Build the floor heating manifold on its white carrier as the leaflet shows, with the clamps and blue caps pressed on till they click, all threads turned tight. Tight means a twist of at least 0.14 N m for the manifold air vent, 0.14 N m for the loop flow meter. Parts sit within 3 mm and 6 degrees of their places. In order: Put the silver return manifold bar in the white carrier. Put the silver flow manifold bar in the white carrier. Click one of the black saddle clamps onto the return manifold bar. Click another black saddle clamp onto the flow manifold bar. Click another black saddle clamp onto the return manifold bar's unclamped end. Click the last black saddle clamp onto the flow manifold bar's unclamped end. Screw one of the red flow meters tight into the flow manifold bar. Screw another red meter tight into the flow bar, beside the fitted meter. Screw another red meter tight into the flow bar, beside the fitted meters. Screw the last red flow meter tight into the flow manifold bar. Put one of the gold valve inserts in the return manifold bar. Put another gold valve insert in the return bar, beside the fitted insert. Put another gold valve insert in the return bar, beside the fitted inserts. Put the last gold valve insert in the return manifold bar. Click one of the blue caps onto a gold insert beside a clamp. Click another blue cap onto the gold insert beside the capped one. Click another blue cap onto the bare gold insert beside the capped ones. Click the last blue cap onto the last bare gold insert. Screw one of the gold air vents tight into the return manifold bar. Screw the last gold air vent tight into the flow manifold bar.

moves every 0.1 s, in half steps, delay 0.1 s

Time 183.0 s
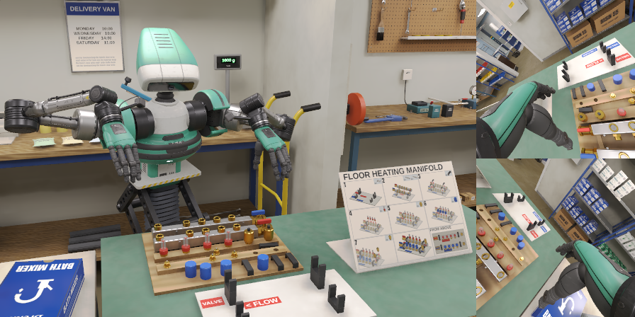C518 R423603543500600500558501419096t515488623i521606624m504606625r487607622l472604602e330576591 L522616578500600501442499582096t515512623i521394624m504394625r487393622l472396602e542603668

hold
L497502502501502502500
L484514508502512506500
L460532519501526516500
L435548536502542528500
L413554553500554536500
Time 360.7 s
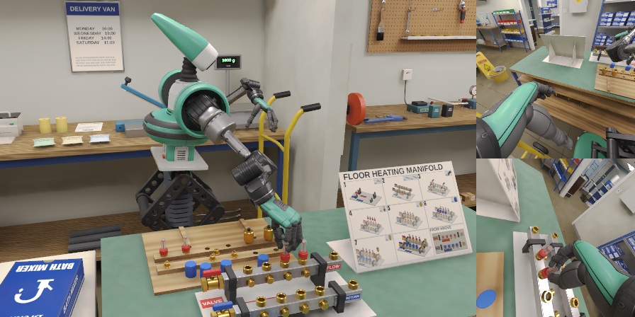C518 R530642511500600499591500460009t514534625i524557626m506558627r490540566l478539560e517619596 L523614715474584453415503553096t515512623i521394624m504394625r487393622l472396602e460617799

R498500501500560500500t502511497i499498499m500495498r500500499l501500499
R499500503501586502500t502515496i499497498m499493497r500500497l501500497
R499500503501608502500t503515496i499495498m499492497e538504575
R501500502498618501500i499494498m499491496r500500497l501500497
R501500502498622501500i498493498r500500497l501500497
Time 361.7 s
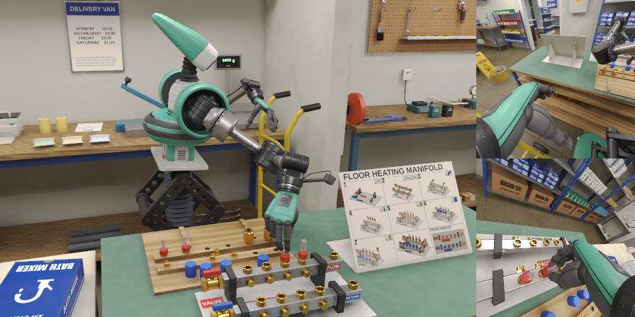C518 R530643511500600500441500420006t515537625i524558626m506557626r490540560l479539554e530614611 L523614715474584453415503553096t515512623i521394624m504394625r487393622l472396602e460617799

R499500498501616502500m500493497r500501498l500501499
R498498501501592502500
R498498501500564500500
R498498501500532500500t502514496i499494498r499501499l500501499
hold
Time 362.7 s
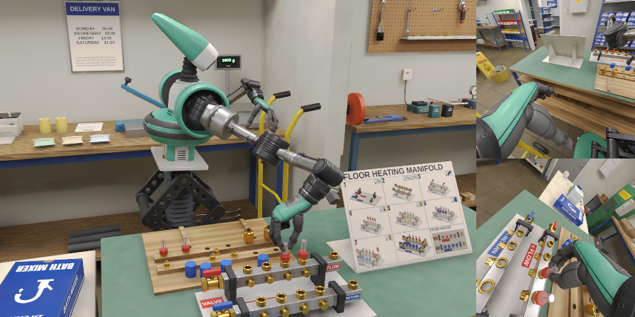C518 R530643511499600500401499490006t513536625i525556625m506556626r490542556l478542551e526601594 L523614715473584453415502553096t515512623i521394624m504394625r487393622l472396602e460617799

R498498501500492500500t501504499i499499499m500498499
R498500501499474498500t500499500i500501500m500501500
R498500501499450498500t500499500m500502500
R499500503500422500500t500499500i500501500m500503500
R501500502500402500500t500499500i500502500m500503500
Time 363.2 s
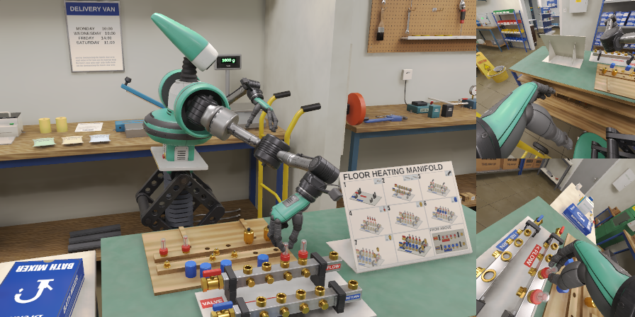C518 R530643511500600500409500458010t513533625i525559626m506558626r490542556l478542551e528609603 L523614715474584453415503553096t515512623i521394624m504394625r487393622l472396602e460617799

R500500500500392500500t500495500i500505500m500505500r500499502l500499501
R498500501500390500500t501491499i500511499m500510499l501498503
R498500501497390499500t501490499i499513499m500511499r500499506l501498505
R497500499497392499500t501493499i499508500l500499503
R499502498497392499500l500500502
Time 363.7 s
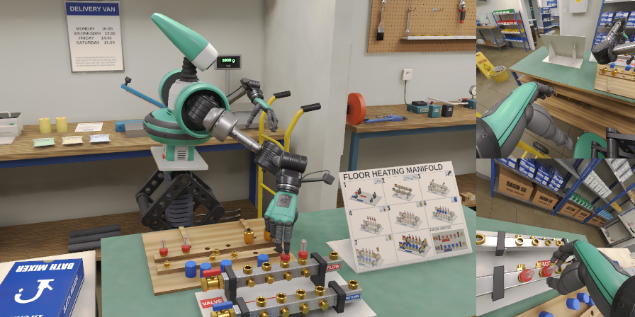C518 R530643511499600501483500401033t514523624i524572625m506570625r490541561l479540555e529618616 L523614715473584453415503553096t515512623i521394624m504394625r487393622l472396602e460617799

R499506498499392498500r500500502l500500502
R501512497499390498500i500499500r500500502
R501518497499394498500r500500502
R502520499498410497500r500500502l500500502
R500520500498430497500r500500502
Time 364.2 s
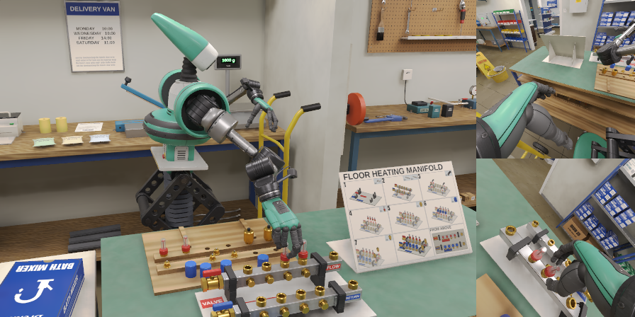C518 R530647511499600500568501427034t514522624i524571625m506571625r490541564l478540557e523620606 L523614715474584453415503553096t515512623i521394624m504394625r487393622l472396602e460617799

R500518500501452497500
R500514500501468497500r500499501l501500501
R501508502499482498500
R500502500
hold
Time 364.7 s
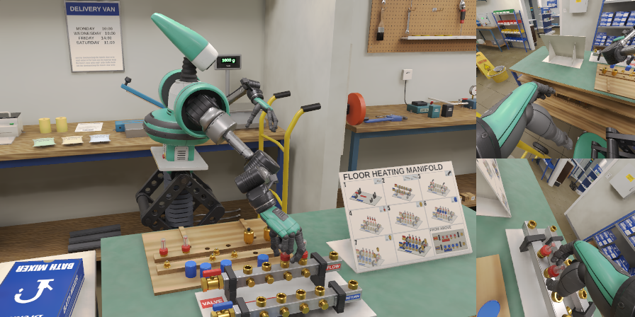C518 R530650511500600499585500447034t514522624i524571625m506571625r490540566l479539559e519621601 L523614715474584453415503553096t515512623i521394624m504394625r487393622l472396602e460617799

hold
R502500499t501505500i500495500m500496500
R502500499502502499500
Ri500495500m500496500
R500500500500504500500t500504500i500495500m500496500
Rt500504500i500495500m500496500
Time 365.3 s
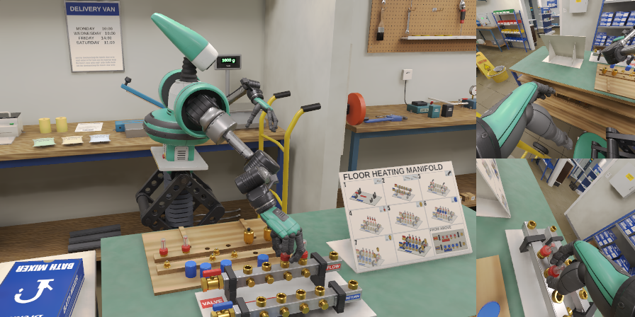C518 R531650511500600499584500446024t515527624i524565625m506567625r490540566l479539559e520621601 L523614715474584453415503553096t515512623i521394624m504394625r487393622l472396602e460617799

R500500500500506500500t500499500i500495500m500496500
R500500500500512500500i500495500m500496500
R500500500500522500500i500495500m501500500
R499498498500536500500i500494500m500501500
R499500498501550502500t501511498i499495498m500495498r500500499
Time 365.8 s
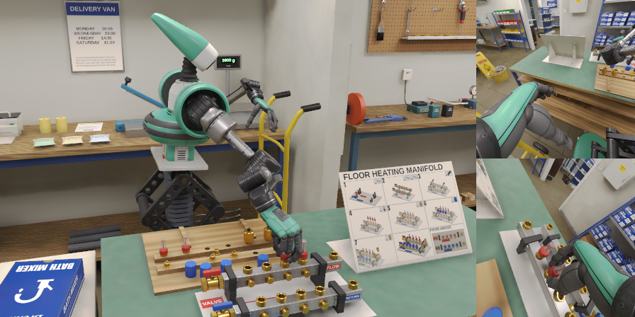C518 R531650511500600500574500433021t515526624i524559626m507564625r490540566l479539559e521621605 L523614715474584453415503553096t515512623i521394624m504394625r487393622l472396602e460617799

R499498498499562503500t502520494i498492496m499490496r500500497l500500497
R497500499498568501500t501514496i498495497m500493497
R497498499498572501500t502515496i498493497m499492497r500500497
R496498498500572500500t504517495i498492497m499490496r500500497l501501498
R495498496500572500500t505519494i498491497m499487495r500500497l501501498
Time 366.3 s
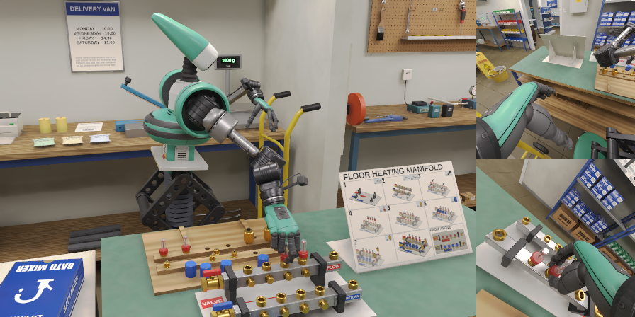C518 R531650511500600500523500403015t513530624i524557624m506565625r490540562l479540556e527621615 L524614715473584453415502553096t515512623i521394624m504394625r487393622l472396602e460617799

R493498497498570501500t505522493i498491497m500485494r500500497l501501498
R493496497499560503500t506524491i498491496m499484493r500500497l500500498
R492496498501546502500t507525490i498491496m499483492l500500498
R490496499501528502500t508527490i497490496m498480492r500501498l500500498
Ri498492497m499480491r500501498
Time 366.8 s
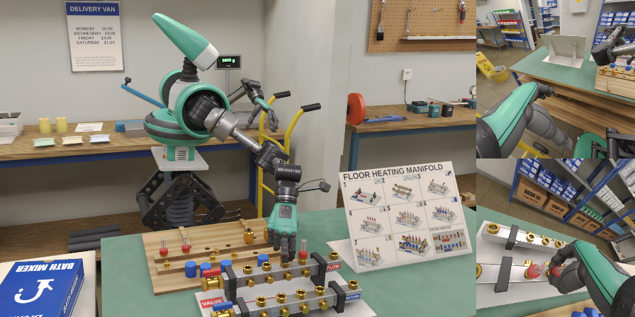C518 R532650510500600499478499402012t514532623i524553624m507565625r490540558l479541553e529618618 L524614715473584453415502553096t515512623i521394624m504394625r487393622l472396602e460617799

R488498501500504500500
R488498501i498492497m498479491r499501499l500501499
hold
hold
R488496501t504520493i499494498m499484493r500501499
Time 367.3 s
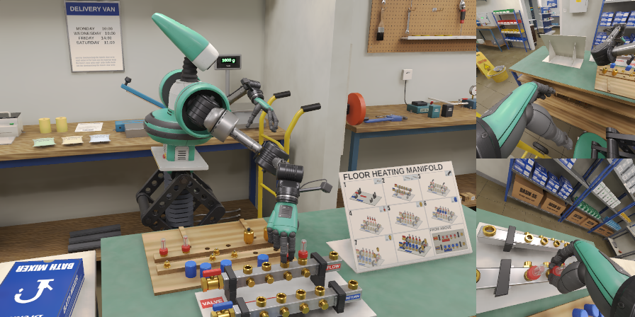C518 R532650510500600499477499403009t518534623i523552624m506564626r490541557l478542551e529618618 L524614715473584453415502553096t515512623i521394624m504394625r487393622l472396602e460617799

Rt498505498i500499499m500495498r501500500
R487494502t494495500i501502500m501502500
R488492503t493495500i500503500m500503500r500499500
R488480503t494495501i500503501m500503500
R489468502t495497500i500502500m500503500
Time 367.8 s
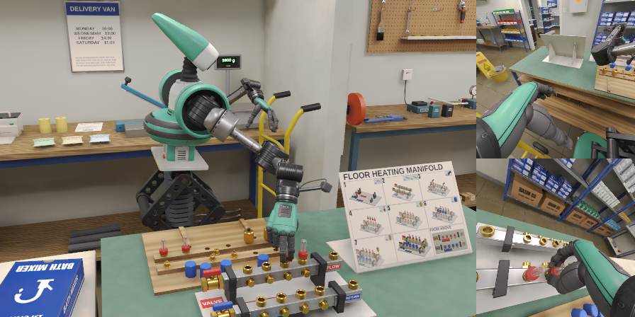C518 R531649510500600499476499403018t516529624i525558625m507566626r490541557l478542551e529618618 L524614715473584453415502553096t515512623i521394624m504394625r487393622l472396602e460617799

R487456502t498495500i500505499m500505500r500500502l500499501
R483450507t499490500i499515500m500509500r500500504l501498503e512478497
R467442512501496502500t500490501i500518501m500509500r500500507l500498505
R450434519m499505500
R440436521500496500500r500500504
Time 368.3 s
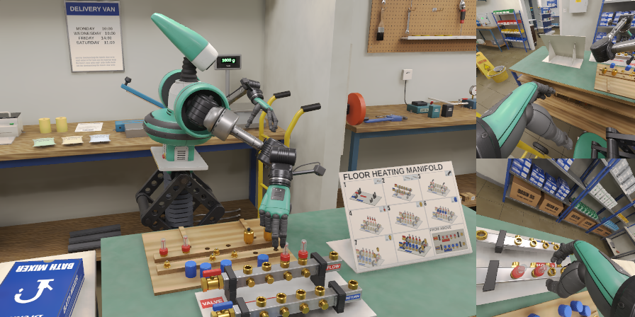C518 R523635513499600499478499403042t514519624i524575625m507577626r490540563l478539556e532613617 L523614715473584453415502553096t515512623i521394624m504394625r487393622l472396602e460617799

R443444519502494499500t501499500l500500502
R457460514r500500502
R471476510
R484488506l501500502
R494494502
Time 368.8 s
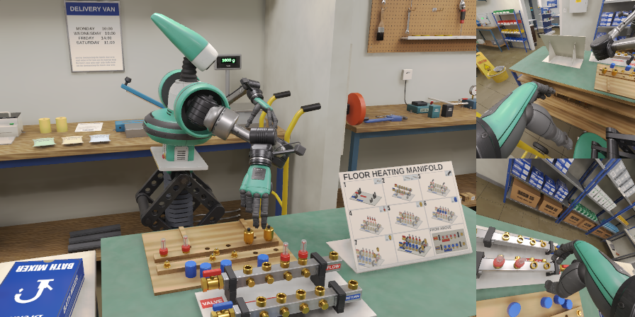C518 R514625516500600500480500402044t515518624i524576625m506577626r490540566l478539558e533611616 L523614715474584453415503553096t515512623i521394624m504394625r487393622l472396602e460617799

hold
hold
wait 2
R499500498
R497500495497500499500e492512496
R494502492494500499500e486522493
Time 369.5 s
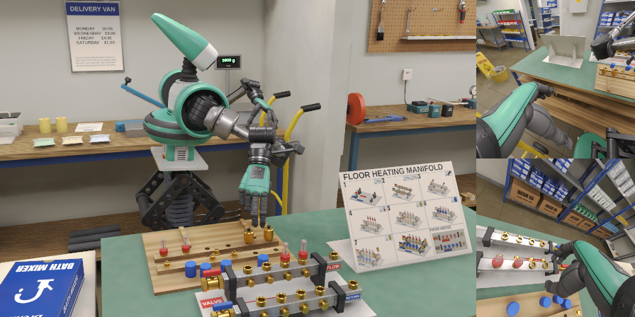C518 R513625516500600499480499402044t515518624i524576625m506577626r490540566l479539559e532612615 L523614715474584453415503553096t515512623i521394624m504394625r487393622l472396602e460617799

R492502488493500497500e482528491
R491502487492500496500e479530487
R489500483492498496500e472536483
R488498482489498495500e465542480
R486494478487498494500e458544477
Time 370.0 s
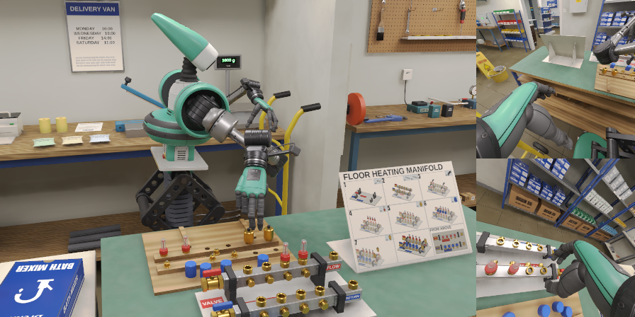C518 R511625512503600492481492402044t515518624i524576625m506577626r490540566l479539559e526620612 L523614715474584453415503553096t515512623i521394624m504394625r487393622l472396602e460617799

R486490478487496494500e452546474
R486484476487494494500e441546469
R487482477487492494500e435546467
R488478479485488496500e429542465
R491472482485486496500e424538464
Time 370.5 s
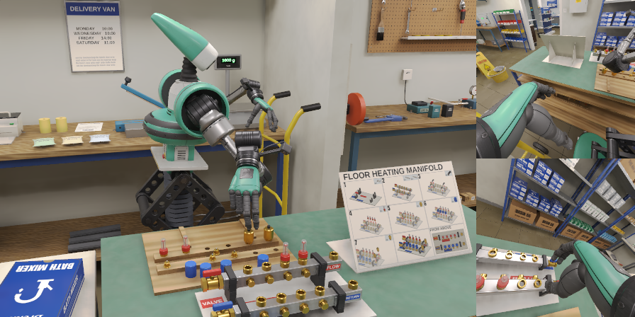C518 R508621505508598480487481403044t515518624i524576625m506577626r490540566l479539559e510632604 L523614715473584453415503553096t515512623i521394624m504394625r487393622l472396602e460617799

R494466484485484496500e419530460
R498464489488482496500e415524458
R503464498490478499500e410516459
R509466503491476501500e409508460
R514472510493474504500e408502463
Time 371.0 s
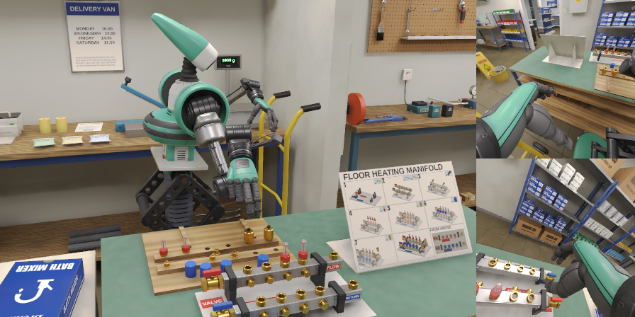C518 R509612503513595471504471405044t515518624i524576625m506577626r490540566l479539559e488638593 L523614715474584453415503553096t515512623i521394624m504394625r487393622l472396602e460617799

R516484516497470507500e407496468
R516498521501468509500e406492474
R511514524504468509500e406490481
R503530527508470512500e406490488
R494538530511470512500e406484495
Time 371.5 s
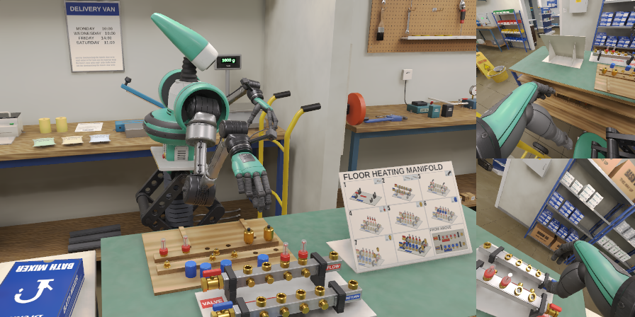C518 R512613509511596476532473409044t515518624i524576625m506577626r490540566l479539559e463636587 L523614715473584453415503553096t515512623i521394624m504394625r487393622l472396602e460617799

R484538530512472511500e408478499
R478536529512476511500e412474501
R473534528514480510500e417470502
R470528527514482510500e426468504
R471520524513486508500e436466504
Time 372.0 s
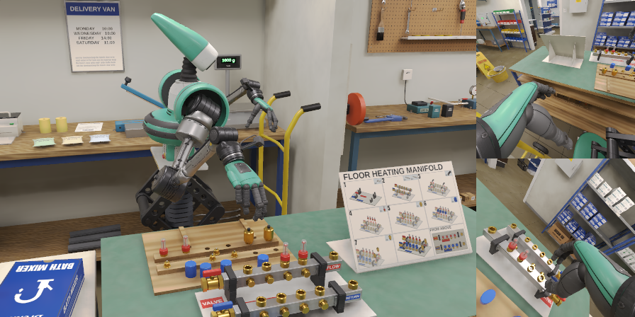C518 R507622517505599489553488416044t515518624i524576625m506577626r490540566l479539559e441628587 L523614715474584453415503553096t515512623i521394624m504394625r487393622l472396602e460617799

R471514522512488507500e443466504
R474510519511490505500e448466505
R478506517509492503500e460472505
R482502512507494503500e471476503
R485502510507496503500e479482502
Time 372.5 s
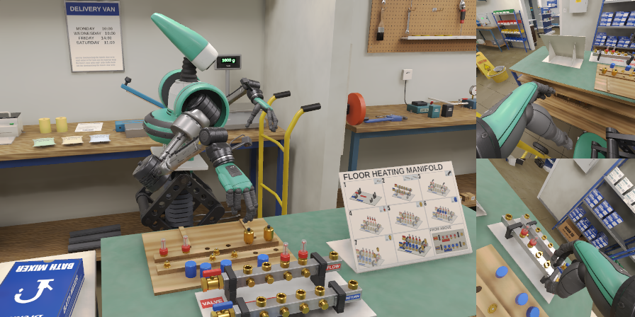C518 R501625522501600497560497420044t515518624i524576625m506577626r490540566l479539559e430622588 L523614715474584453415503553096t515512623i521394624m504394625r487393622l472396602e460617799

R490500507e487486502
hold
hold
hold
hold
R489506509500488500500
